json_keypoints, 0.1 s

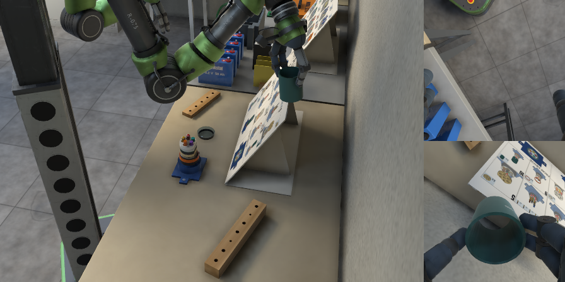R 495 -319 1205, 11 -7 -99, -20 98 -9, 51, tips 0 -34 145, 12 34 147, -12 34 147. L 272 420 1042, 0 0 -100, -51 86 0, 126, tips 0 75 145, 12 -74 147, -12 -74 147. Base. Camera 35 -1206 1802, 22 74 -64, 96 -28 0
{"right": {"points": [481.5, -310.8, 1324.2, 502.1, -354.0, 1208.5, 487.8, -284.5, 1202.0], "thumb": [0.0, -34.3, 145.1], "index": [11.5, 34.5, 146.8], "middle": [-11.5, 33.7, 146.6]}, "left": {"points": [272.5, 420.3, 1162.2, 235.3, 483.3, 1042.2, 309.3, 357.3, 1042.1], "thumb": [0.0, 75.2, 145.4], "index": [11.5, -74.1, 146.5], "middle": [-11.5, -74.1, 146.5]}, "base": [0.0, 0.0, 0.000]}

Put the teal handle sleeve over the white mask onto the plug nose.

{"right": {"points": [414.5, -281.6, 1302.9, 434.7, -316.1, 1186.3, 418.0, -262.5, 1181.2], "thumb": [0.0, -20.5, 142.3], "index": [11.5, 22.8, 144.8], "middle": [-11.5, 22.2, 144.7]}, "left": {"points": [272.3, 420.3, 1162.2, 235.2, 483.3, 1042.3, 309.1, 357.3, 1042.2]}, "base": [0.2, 0.0, 0.000]}
